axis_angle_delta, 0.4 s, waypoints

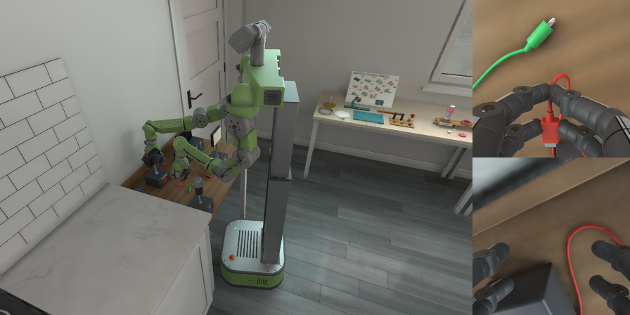R 661 -95 62, 6 12 -99, -63 -76 -13, 73, tips 18 -45 147, 18 45 146, -18 45 146, -18 -45 147. L 453 24 64, 12 -2 -99, 66 75 6, 0, tips 18 3 147, 18 -6 147, -18 -14 146, -18 13 146. Base. Camera 12 1192 1111, 8 -80 -60, -100 -9 0

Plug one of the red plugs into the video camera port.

right position: 0.0 0.0 0.0; gripper: 7.3; thumb: 0.0 0.1 0.0; index: 0.0 0.0 0.0; middle: 0.0 0.0 0.0; ring: 0.0 0.0 0.0
left position: 3.4 1.4 -2.5; rotation: -0.24 0.08 0.97 21.7; thumb: 0.1 -3.0 -2.2; index: 0.0 4.3 -3.3; middle: 0.0 4.0 -2.6; ring: 0.0 -3.9 -2.6
base: 0.0 0.0 0.0
